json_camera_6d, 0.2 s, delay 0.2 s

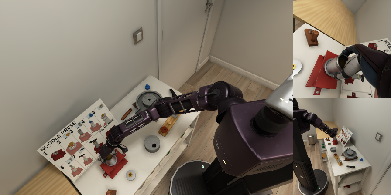R -204 331 959, 7 58 81, -86 45 -25, 56, tips 13 5 105, 20 73 105, 5 74 105, -8 33 54, -18 32 48. Base. Camera 1097, -7 -59 -80
{"arm": {"position": [-0.204, 0.331, 0.959], "rotation": [0.513, 0.674, -0.532, -0.855, 0.455, -0.249], "gripper": 0.056, "thumb": [0.013, 0.005, 0.105], "index": [0.020, 0.073, 0.105], "middle": [0.005, 0.074, 0.105], "ring": [-0.008, 0.033, 0.054], "little": [-0.018, 0.032, 0.048]}, "base": [0.000, 0.000, 0.000]}

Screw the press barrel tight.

{"arm": {"position": [-0.206, 0.330, 0.958], "rotation": [0.894, 0.319, -0.315, -0.442, 0.740, -0.507], "gripper": 0.044, "thumb": [0.013, 0.011, 0.105], "index": [0.020, 0.069, 0.105], "middle": [0.005, 0.067, 0.105], "ring": [-0.008, 0.034, 0.055], "little": [-0.018, 0.033, 0.050]}, "base": [0.000, 0.000, 0.000]}
